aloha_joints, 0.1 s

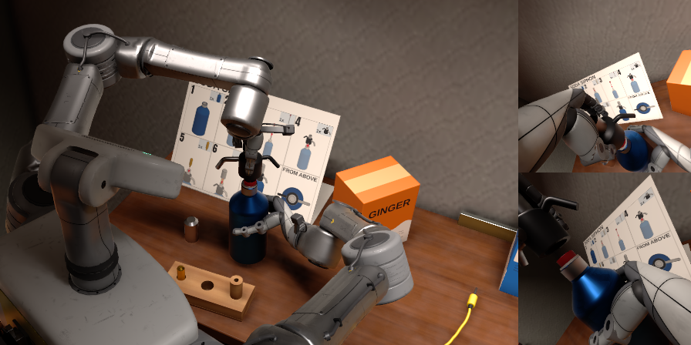R joints 83 9 -107 53 -139 -35 -49, 573 270 125, -58 77 -26, 80 60 1, 77, tips 10 -1 133, 25 94 136, 8 91 137, -10 95 132. L joints 84 65 -69 112 -115 104 -73, 582 255 289, 0 0 -100, -68 -73 0, 50, tips 14 -22 134, 25 -94 138, 7 -81 136, -11 -46 60. Torso joints 812. Base. Camera -215 -567 1212, 54 54 -64, 72 -69 3
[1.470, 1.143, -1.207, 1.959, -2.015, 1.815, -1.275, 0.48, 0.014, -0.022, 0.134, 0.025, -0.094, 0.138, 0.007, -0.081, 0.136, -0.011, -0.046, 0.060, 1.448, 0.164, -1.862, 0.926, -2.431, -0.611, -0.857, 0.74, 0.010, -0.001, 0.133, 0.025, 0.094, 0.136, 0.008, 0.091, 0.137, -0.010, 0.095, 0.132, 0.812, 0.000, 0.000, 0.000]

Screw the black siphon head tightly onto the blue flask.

[1.539, 1.103, -1.305, 1.910, -1.957, 1.854, -1.114, 0.34, 0.013, -0.042, 0.129, 0.025, -0.094, 0.138, 0.006, -0.062, 0.130, -0.011, -0.047, 0.060, 1.451, 0.169, -1.863, 0.934, -2.430, -0.607, -0.860, 0.60, 0.001, 0.030, 0.131, 0.024, 0.075, 0.136, 0.007, 0.066, 0.131, -0.010, 0.089, 0.132, 0.812, 0.000, 0.000, 0.000]
